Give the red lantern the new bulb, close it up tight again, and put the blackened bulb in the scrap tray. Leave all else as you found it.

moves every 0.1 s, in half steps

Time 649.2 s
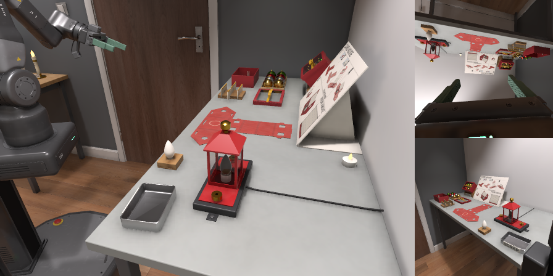C527 R416541514591539489507513599110e344450465

hold
B505500500
B518500500
B532500500
B538500500
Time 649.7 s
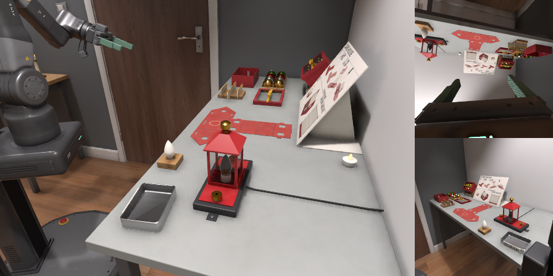C527 R426541516591539489507513599110e351450466

B533500500
R497498499 B518500500
hold
hold
hold
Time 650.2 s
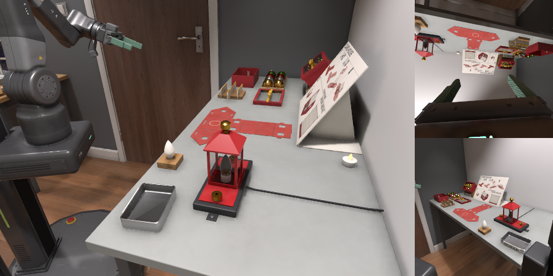C527 R432541516592539489507513599110e360450466

hold
hold
hold
hold
R503500497502502499460
R506502492505506502460
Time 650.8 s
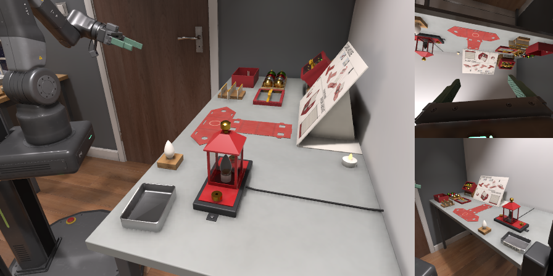C527 R432541516591539488507513599110e360450467

R513510476513516506460
R520518461523526511500
R529526450532538512460
R534530440536548513464
R533532438540554512500
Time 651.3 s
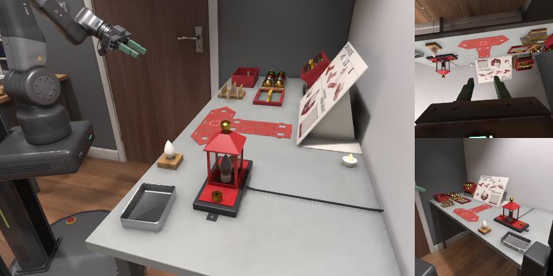C527 R439546505582551474535492593038e360450467

R531532436541558509500
R527534436541560507500
R523534437542560505500
R519534438543564502500
R517532439545566501500
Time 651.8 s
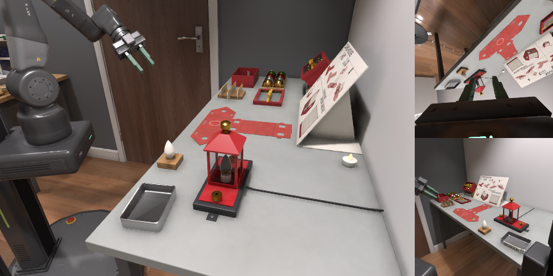C527 R446556488558570458579465550038e365451469

R518532441544568500500
R516530442545572495500
R515528444544576493500
R513528447544576493500
R516526448544578491500
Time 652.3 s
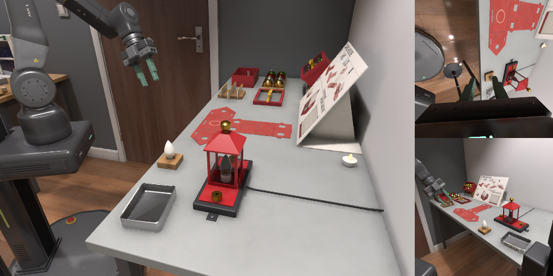C527 R450564473532587462585456472038e370451469

R518524447543582489500
R520520449544584487500
R524518447543586485500
R525514445541586484500
R529510443541588484500
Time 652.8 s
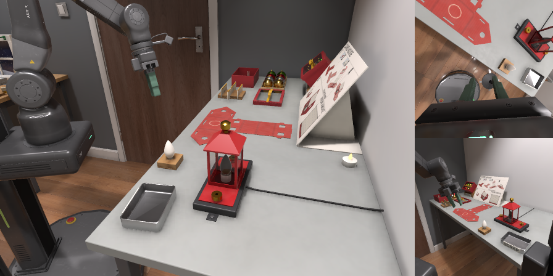C527 R457570458520596481528475407038e377452467

R532506440541590484500
R535502435540590482500
R535498429540588480500
R535494424539588478500
R533490417539588478500
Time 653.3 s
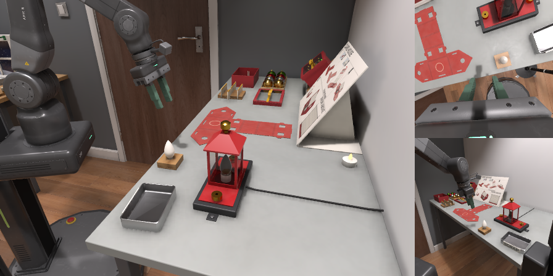C527 R466571440529596499446516417038e383453460

R531488411539588478500
R528484404538586476500
R526480398536584477500
R520478392536582477500
R517478389536578477500
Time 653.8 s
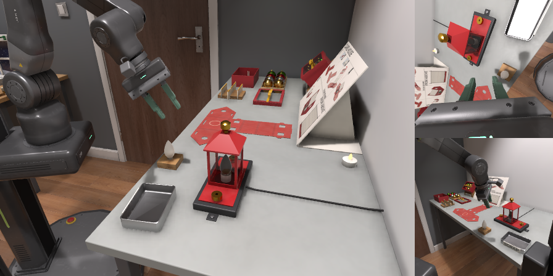C527 R474566412550587501414550492038e385454451

R520482392537568483500
R529492399536554494500
R540508408537538510500
R547522414538524525500
R538532413538518536500
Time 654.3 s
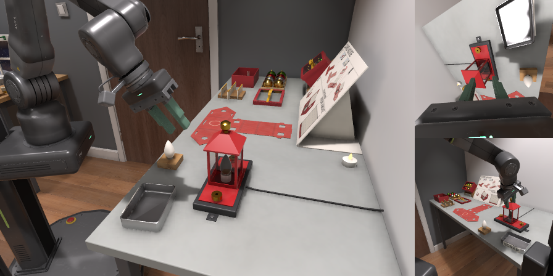C527 R483566385549587508422540549038e399462434

R523534414535516541500
R507530421530516538500
R497524437521514531500
R494512464513508519500
R497504484
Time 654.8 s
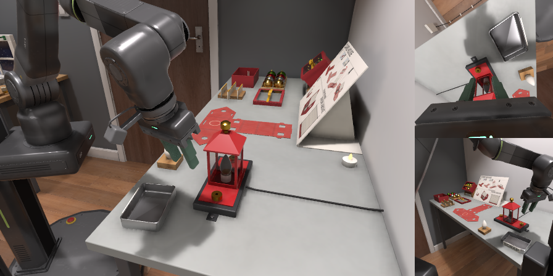C527 R486574366523594526423501564038e416479415

R497498497501500502500
hold
R499498503
hold
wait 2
R497496503
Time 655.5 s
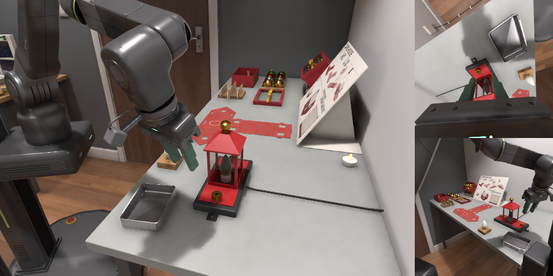C527 R486574366522594526423500564038e417480415

R495496504
hold
hold
hold
R501500504
R506506504
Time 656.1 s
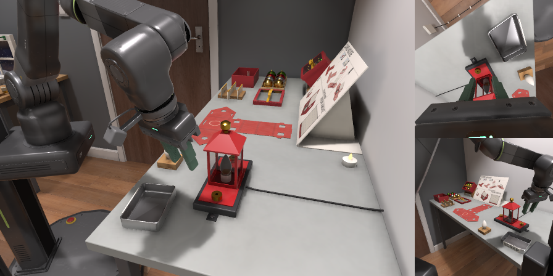C527 R486574366522594526423500564038e416480415

R517524507499498504500
R530542509501498508500
R543558515501496510500
R548568517502494512500
R545570520503496509500
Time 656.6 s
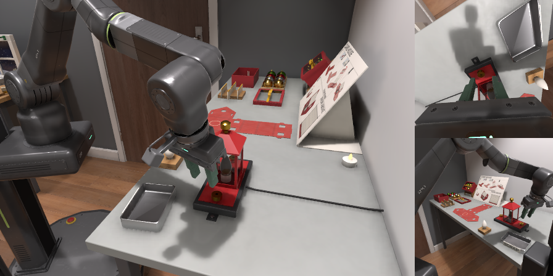C527 R496589369512595528421492561038e427491413

R535566522503498508500
R522556522
R512548521
R504534518
R499522511
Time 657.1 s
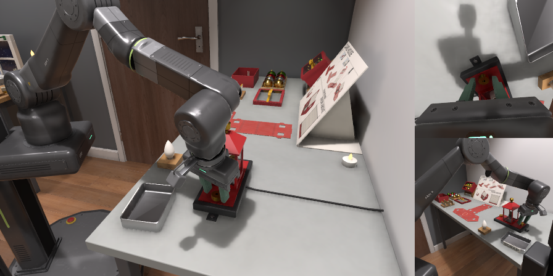C527 R501603374510595529421490561038e435500413

R499510504
R499502503
R499498503
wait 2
R498498501500498500478
hold
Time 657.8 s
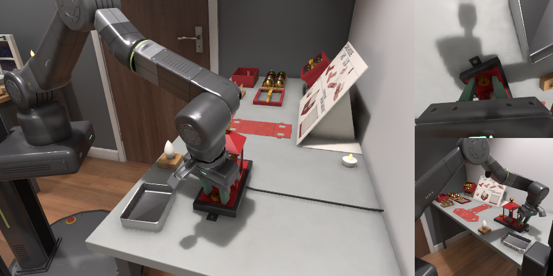C527 R501604374510595529421490560038e436501413

R498498501500500500500
hold
hold
hold
R499498503499496498500
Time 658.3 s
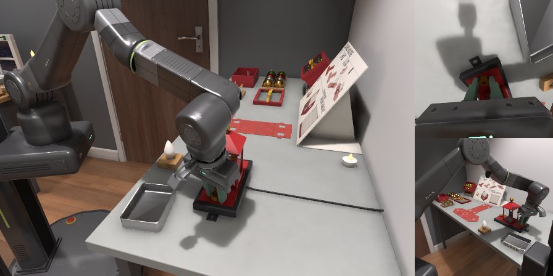C527 R501604374510595529421490560024e436501413

R499500503497472492500
R499500503494442483500
R498502501492416475500
R498500501489398468490
R499500503488390464500
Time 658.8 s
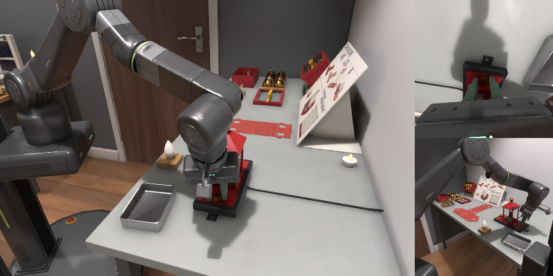C527 R501604374509595529401511495024e436502413

R499498503488388464504
R499498503489388463500
R499498503491386463500
R499496503491388463504
R498496501489388463500
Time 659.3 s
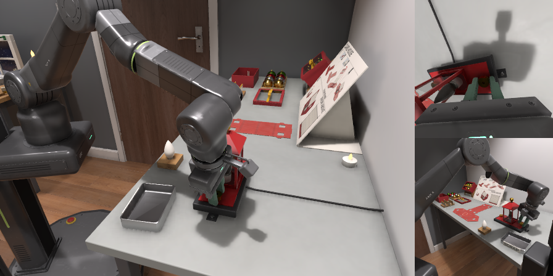C527 R501604374509595529463530412025e436501413

R498496501489388463500
R498496501488388466500
R499496503488388466500
R499496503488388464500
R499496503488388464500
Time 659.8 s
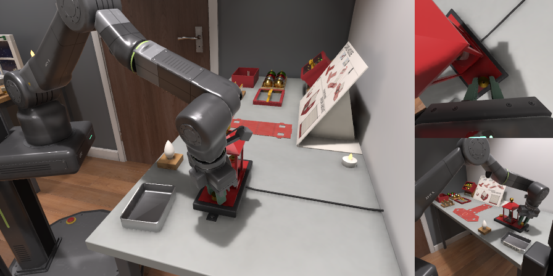C527 R501604374510595529567515427025e436501413

R499496503488388466500
R498498501488388466500
R498498501488388466500
R498500501488388466500
R498500501488390464500
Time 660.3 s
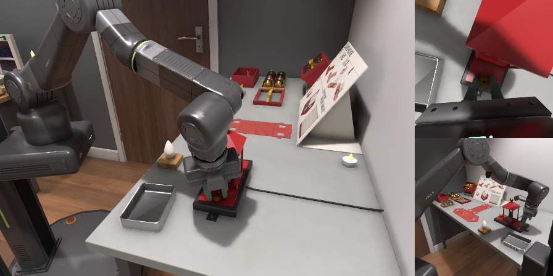C527 R501603374508595529596485523025e436502413

R499500503491406467500
R499500503493428475510
R501500502497460486500
R501500502500486494500
hold
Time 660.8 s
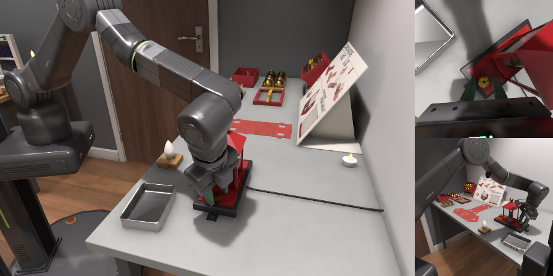C527 R501604374509595529574474562035e436501413

hold
hold
R498496501503530508500
R498496501507564519500
R497496503509588526500
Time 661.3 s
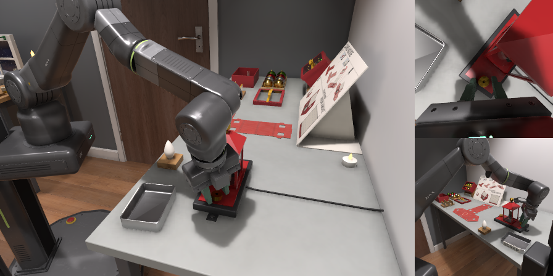C527 R501603374510595529591480535035e436501413

R497496503511602532500
R498496501512610534500
R498498501510612535500
R498498501510612535500
R499498503512612534500
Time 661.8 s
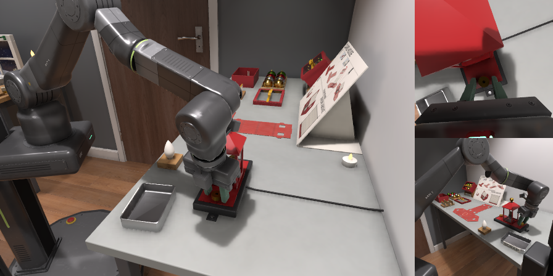C527 R501603374510595529577511437035e436501413

R498498501512612534500
R498498501512612534500
R499498503512612534500
R499498503512612534500
R499498503512612534500
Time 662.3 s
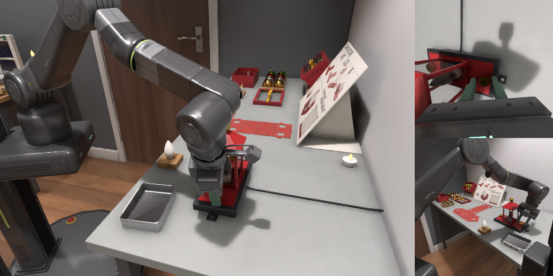C527 R501603374510595529478531407035e436501413

R498498501512612534500
R498498501512610534500
R496498501512610534500
R497498503512612534500
R499498503512612534500
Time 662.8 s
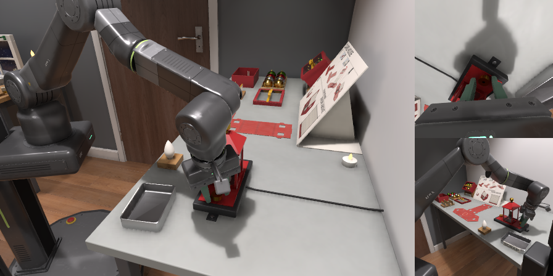C527 R501603375510595530403516480035e436501413

R498498501512612534500
R498498501510612535500
R498496501510612535500
R499496503511612532500
R498498501511612532500
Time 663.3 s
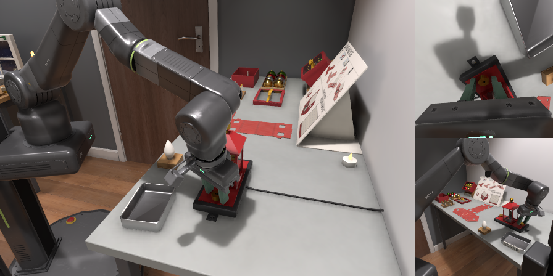C527 R501603374510595529435484575035e436501413

R498498501512612534500
R499498503512612534500
R499498503512608534500
R498498501510594528500
R498498501508574523485
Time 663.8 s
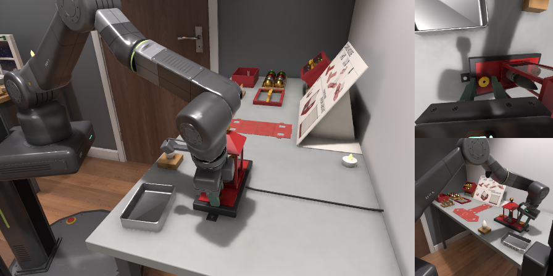C527 R501603374510595529530469590035e436501413

R496498501505544513500
hold
R499498503
R499498503499494498500
R499498503497470491500
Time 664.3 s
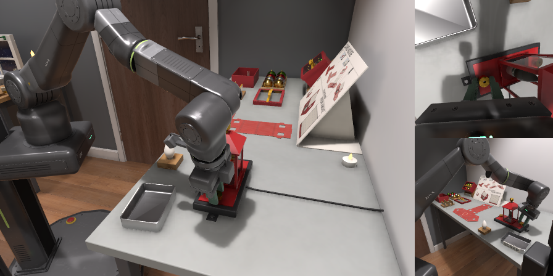C527 R501603374510595529538469587026e436501413

R499498503493440481493
R499498503491414474504
R499498503491396467500
R499498503490390465500
R499498503488388464500
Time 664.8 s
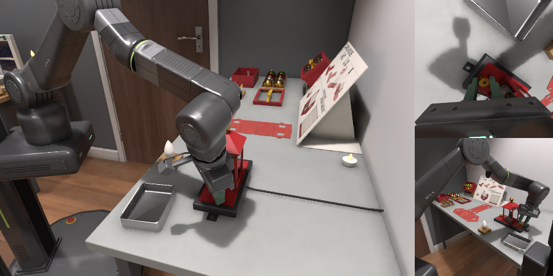C527 R501603374510595529449479584025e436501413

R499498503488388464500
R499498503488388466500
R499500503489388468504
R499498503488388466500
R499498503490388465500
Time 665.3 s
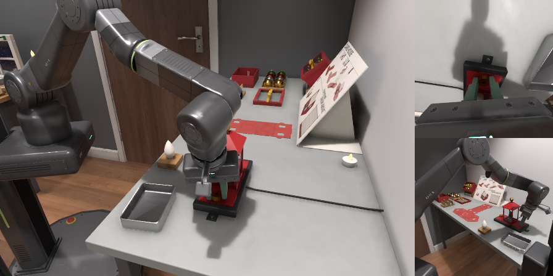C527 R501603374509595529400508506024e436501413

R499496503489388463500
R499498503489388463500
R499500503488388464500
R501500502489388463500
R501500502489388463500
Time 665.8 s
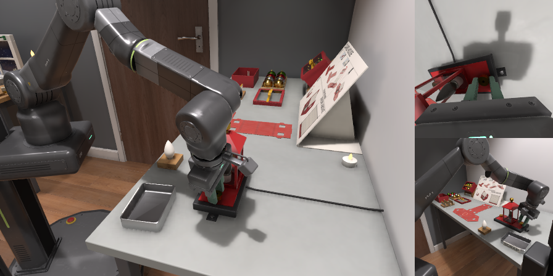C527 R501603374509595529462530412025e436501413

R501500502489388463500
R501500502489388463500
R501500504490388465500
R501500504488388466500
R499500504488388464500
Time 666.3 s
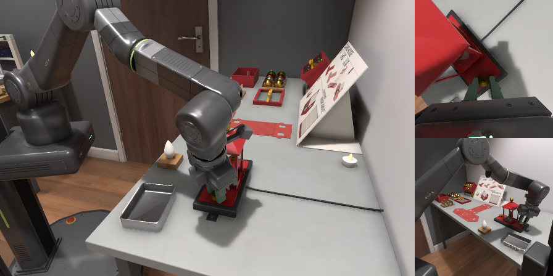C527 R501603374509595529557519420024e436501413

R499502504489388463500
R499502503490388465500
R499500503488388466500
R499498503488388464500
R499498503488392464500
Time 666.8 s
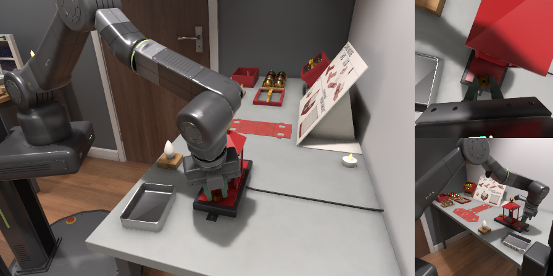C527 R501603374509595529599487512024e436501413

R499498503491406469500
R499500503493426475510
R499500503497458484500
R499500503500484494500
hold
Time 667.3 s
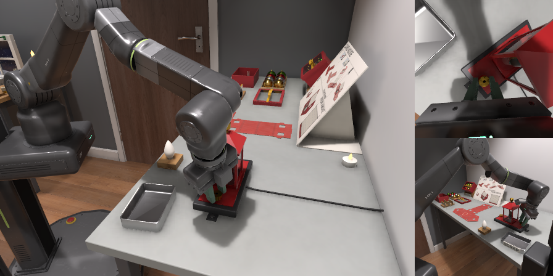C527 R501603374509595529573474563034e436501413

hold
hold
hold
hold
R499498503503530509500
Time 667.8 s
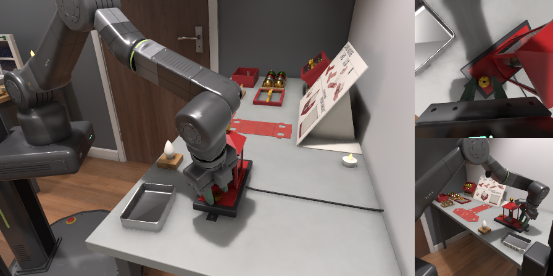C527 R501603374510595529575474560035e436501413

R499498503507564519500
R499498503507588527500
R498498501509602531500
R498498501511610532500
R498498501512612534500
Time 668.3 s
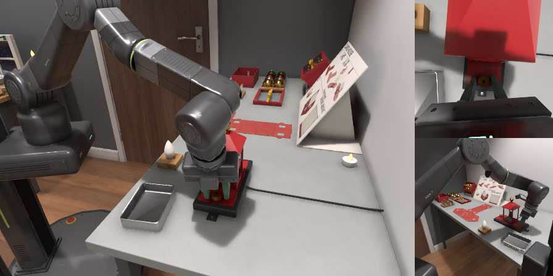C527 R501603374510595529597498475035e436501413

R499498503512612534500
R499498503512612534500
R496498501512612534500
R498498501512612534500
R498498501512612534500
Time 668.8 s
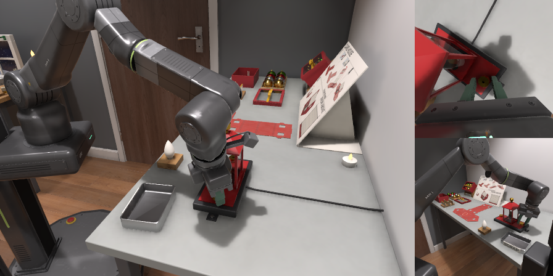C527 R501603374510595529522526406035e436501413

R499498503512612534500
R499498503512612534500
R499498503512612534500
R498498501512612534500
R498498501512612534500
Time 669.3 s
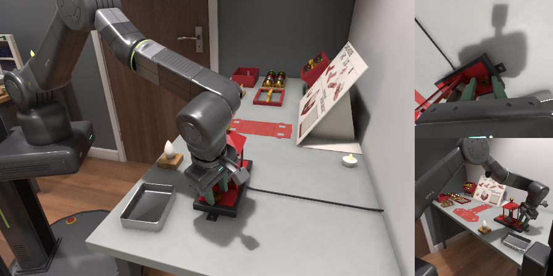C527 R501603374510595529423526442035e436501413

R496498501512612534500
R496498501512612534500
R498496501511612532500
R499498503511612532500
R499498503512612534500
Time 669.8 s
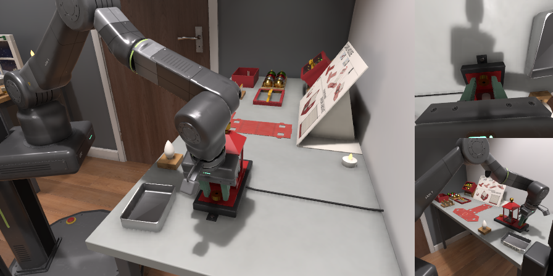C527 R501603374510595529409497542035e436501413

R499498503512610534500
R498498501512610534500
R498498501512612534500
R498498501512612534500
R499498503511610532500
